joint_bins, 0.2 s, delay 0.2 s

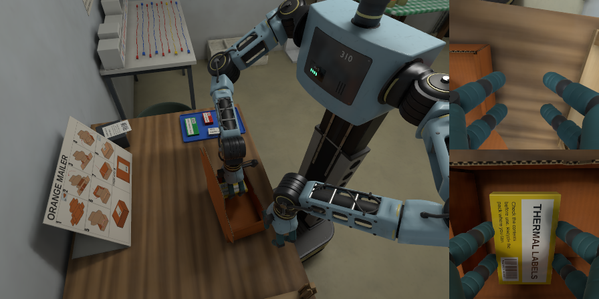R joints 56 18 -91 85 59 -76 -9, 411 -22 84, -1 0 -100, 17 99 0, 52, tips 19 -33 130, 19 35 131, -19 35 131, -19 -34 131. L joints 83 57 -110 115 75 -69 -38, 400 217 171, 0 0 -100, 17 99 0, 35, tips 19 25 131, 19 -25 131, -19 -25 131, -19 25 131. Torso joints 852. Base. Camera 680 408 897, -31 -57 -76, -88 48 0

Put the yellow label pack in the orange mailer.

123 122 126 113 127 136 123 85 128 128 128 128 128 128 128 128 128 128 128 128 128 128 128 128 128 128 128 80 128 128 128 128 128 128 128 128 128 128 128 128 128 128 128 128
